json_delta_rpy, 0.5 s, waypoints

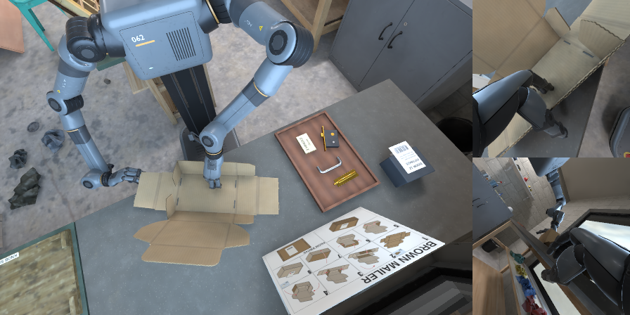R 348 -308 761, 41 73 -55, -1 60 80, 35, tips 16 22 124, 26 73 125, 6 73 125, -15 73 121. L 442 13 829, -20 12 -97, -85 47 23, 86, tips 17 6 123, 28 -94 127, 6 -98 123, -17 -98 121. Base. Camera 770 68 1690, -38 5 -92, 30 95 -7

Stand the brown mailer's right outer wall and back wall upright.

{"right": {"position": {"x": 4.4, "y": 8.8, "z": 0.9}, "grip": 0.37, "thumb": {"thumb_x": 0.1, "thumb_y": -0.2, "thumb_z": 0.0}, "index": {"index_x": 0.2, "index_y": -0.5, "index_z": 0.0}, "middle": {"middle_x": 0.0, "middle_y": 0.6, "middle_z": -1.0}, "ring": {"ring_x": -0.4, "ring_y": -0.5, "ring_z": 0.0}}, "left": {"position": {"x": 5.1, "y": -2.3, "z": -6.7}, "rotation": {"roll": 2.8, "pitch": 5.6, "yaw": 0.1}, "grip": 0.76, "thumb": {"thumb_x": 0.3, "thumb_y": -0.4, "thumb_z": 0.1}, "index": {"index_x": -1.1, "index_y": 11.1, "index_z": -2.7}, "middle": {"middle_x": 0.0, "middle_y": 15.6, "middle_z": 0.8}, "ring": {"ring_x": 1.2, "ring_y": 14.6, "ring_z": 0.0}}}
